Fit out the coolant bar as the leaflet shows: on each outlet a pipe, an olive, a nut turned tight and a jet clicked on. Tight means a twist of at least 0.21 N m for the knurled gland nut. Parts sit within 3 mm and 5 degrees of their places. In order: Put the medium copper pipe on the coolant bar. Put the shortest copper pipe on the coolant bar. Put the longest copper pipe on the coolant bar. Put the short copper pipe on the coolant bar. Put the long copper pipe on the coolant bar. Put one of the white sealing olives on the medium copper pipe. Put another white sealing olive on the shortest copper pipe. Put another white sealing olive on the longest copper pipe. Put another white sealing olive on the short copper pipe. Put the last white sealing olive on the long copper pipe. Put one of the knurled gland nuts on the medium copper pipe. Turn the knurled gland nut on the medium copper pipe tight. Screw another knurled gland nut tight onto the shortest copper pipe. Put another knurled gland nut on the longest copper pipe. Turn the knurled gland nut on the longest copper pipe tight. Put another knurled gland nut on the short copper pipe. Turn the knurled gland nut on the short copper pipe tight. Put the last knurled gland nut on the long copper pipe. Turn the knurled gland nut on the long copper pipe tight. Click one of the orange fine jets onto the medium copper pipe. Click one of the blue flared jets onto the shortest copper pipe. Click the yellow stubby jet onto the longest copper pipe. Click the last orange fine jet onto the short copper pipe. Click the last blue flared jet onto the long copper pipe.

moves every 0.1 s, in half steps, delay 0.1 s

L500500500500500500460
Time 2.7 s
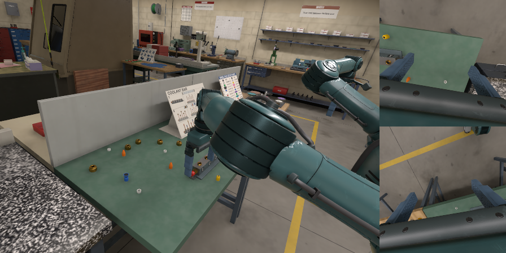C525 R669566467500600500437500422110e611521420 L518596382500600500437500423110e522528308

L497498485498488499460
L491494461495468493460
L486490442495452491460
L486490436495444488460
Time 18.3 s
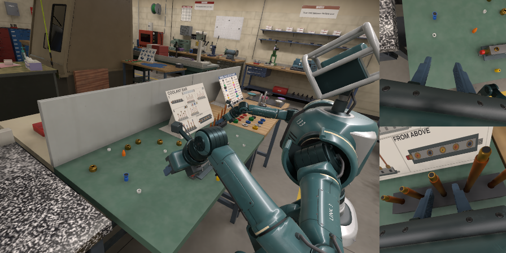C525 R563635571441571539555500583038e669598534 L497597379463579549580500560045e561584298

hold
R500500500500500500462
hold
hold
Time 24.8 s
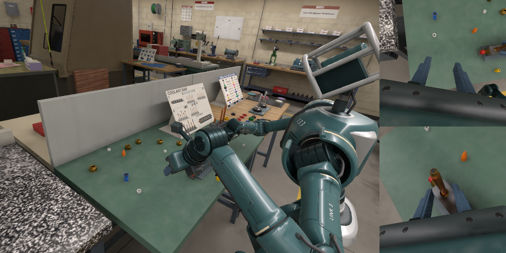C525 R526629444436570468456500590038e614611511 L497597379463579550580500560045e561584298

R540476584500522497500
R533490599500530497500
R525498606500534497500
R521502605500536497500
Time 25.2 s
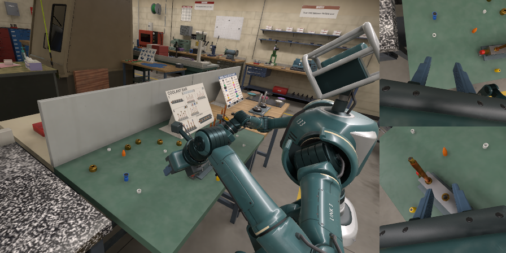C525 R534623460433570478469500595038e623609520 L497597379463579550580500559045e561584298

R520502601501536496500
R520502598501536496500
R521500596500536497500
R521502594500536497500
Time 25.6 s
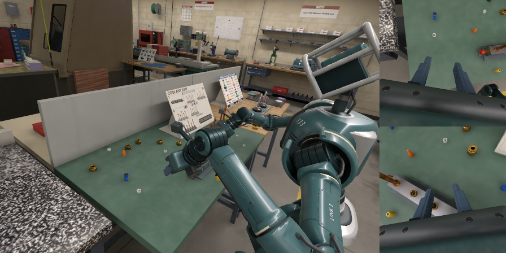C525 R538623482431572496495500600038e634608526 L497597379463579550580500560045e561584298

R521502594500536497500e534486517
R521502591500538497500
R521502594500538497500
R523502592500536497500
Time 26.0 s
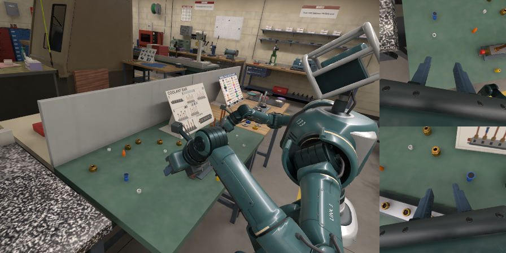C525 R543623502434573514521500598038e641606529 L497597379463579550580500560045e561584298

R524502596500536497500
R524502599499536496500
R526504601497536497500
R527504602499536499500
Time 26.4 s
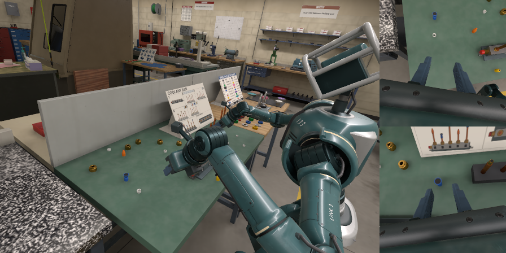C525 R548624522442575530546500589038e647604531 L497597379463579550580500560045e561584298

R526510598500532497500
R520522578500526497500
R515530553499518499500
R508522526500510500500
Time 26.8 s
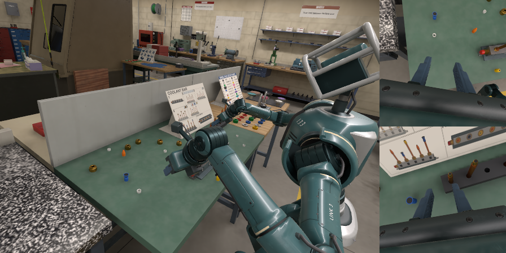C525 R553626542451577542566500576038e651603533 L497597379463579550580500560045e561584298

hold
hold
hold
hold
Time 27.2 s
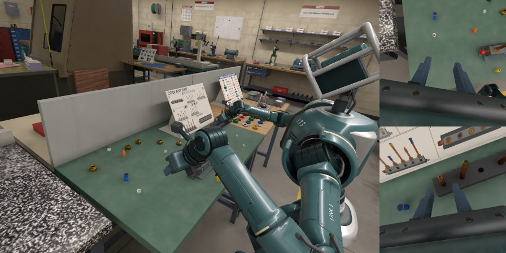C525 R554629545453577544569500572038e652604532 L497597379463579550580500560045e561584298

hold
hold
R499500499
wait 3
R490512513
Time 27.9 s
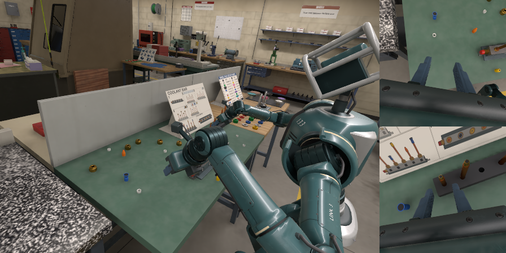C525 R553629545453577544569500573038e651604532 L497597379463579549580500560045e561584298

R480524525
R476530527
R479528521
R489516511
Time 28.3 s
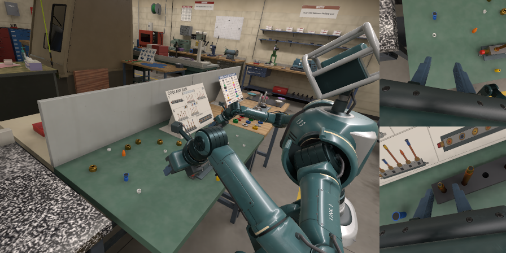C525 R549634549453577544569500573038e649605531 L497597379463579549580500560045e561584298

hold
R500500500
hold
R500500500500500500462
R500500500
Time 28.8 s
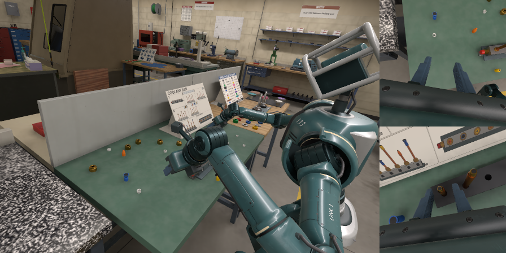C525 R549636550453577544569500573038e648606531 L497597379463579549580500560045e561584298

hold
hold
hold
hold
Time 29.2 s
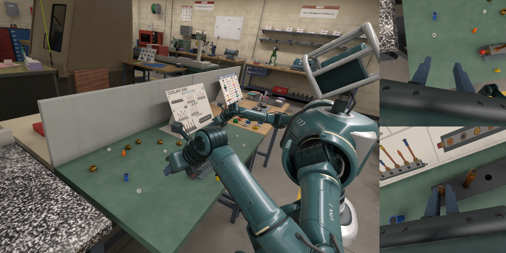C525 R549636550453577544569500573011e648606531 L497597379463579549580500560045e561584298

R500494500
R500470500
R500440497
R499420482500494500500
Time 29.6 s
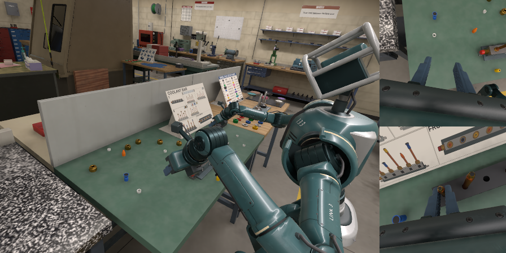C525 R549631550453576544569500573012e648605531 L497597379463579549580500560045e561584298

R498416460500488500500
R494434431500478500500e489474508
R491458405500470500500
R490478392500466500500
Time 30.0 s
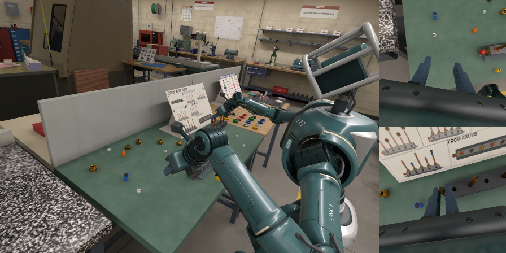C525 R548616539448576539560500580011e646599533 L497597379463579549580500560045e561584298

R490488390499464499500
R489494391499462499500
R490496395500462500500
R491498397500462500500
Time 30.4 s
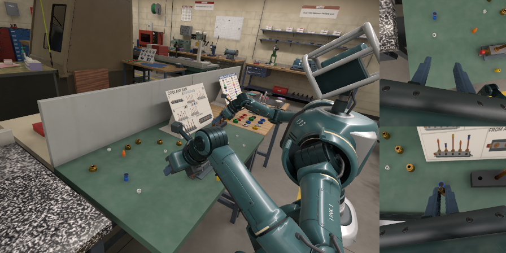C525 R546613516440577524537500593011e642600533 L497597379463579549580500560045e561584298

R491500397500462500500
R493504395500462500500
R493506395500462500500
R494510394499462499500
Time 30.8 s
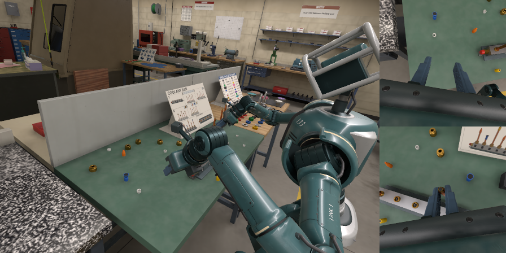C525 R544614494436576507510499600011e637601530 L497597379463579549580500560045e561584298

R493514392499464499500
R494520391500466500500
R494524394500468500500
R495524412499474501500
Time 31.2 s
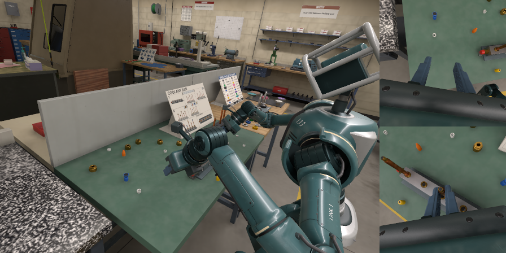C525 R544617471437577490483500599011e629605526 L497597379463579549580500560045e561584298

R495522435499480501500
R499512465
hold
R500500500
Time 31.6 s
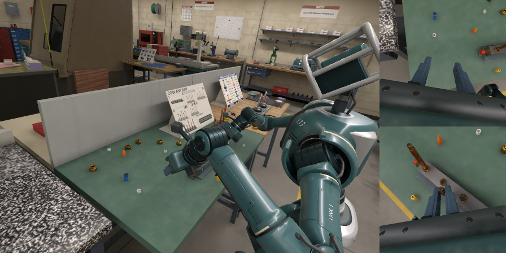C525 R543621460438576482472500596011e623608521 L497597379463579549580500560045e561584298

hold
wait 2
R485496496501500499500
R470492493
R465496490500500497500
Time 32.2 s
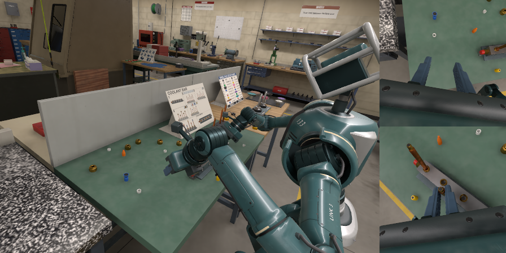C525 R542620459438577482472500596011e622608520 L497597379463579549580500560045e561584298

R468502492
R475506494
R485506496
R493506498
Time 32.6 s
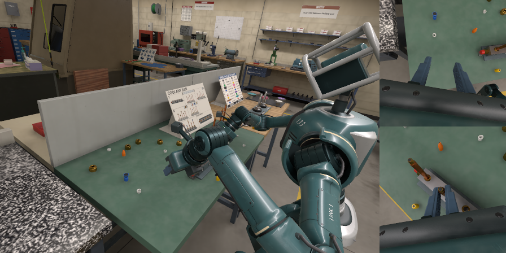C525 R535621458439577482472500596011e617607517 L497597379463579549580500560045e561584298

R497508500
R500510500
R500512500
R500518500
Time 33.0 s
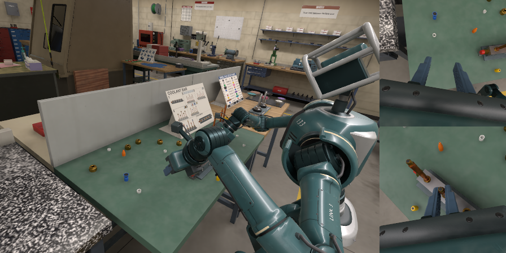C525 R534622457439577482472500596011e617607517 L497597379463579549580500560045e561584298

R501524501501500499500
R501526501
R501524501
R501516501
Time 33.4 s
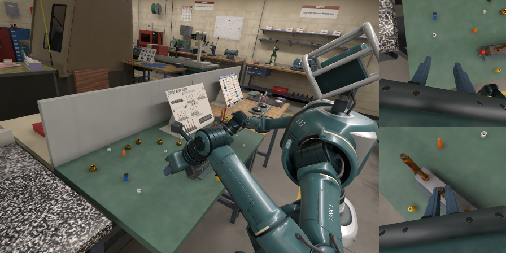C525 R534627457439577482472500596011e618610516 L497597379463579550580500560045e561584298

hold
hold
R501504501501500499527
hold
